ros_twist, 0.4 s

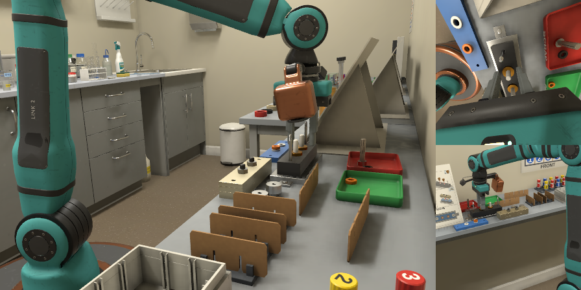R 494 392 60, 0 0 -100, 92 39 0, 34. Camera 952 -253 244, -73 65 -24, 67 74 -4

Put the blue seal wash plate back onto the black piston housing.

twist: {linear: {x: -0.101, y: 0.052, z: 0.097}, angular: {x: 0.00, y: 0.00, z: 0.00}}
gripper: {position: 0.053}
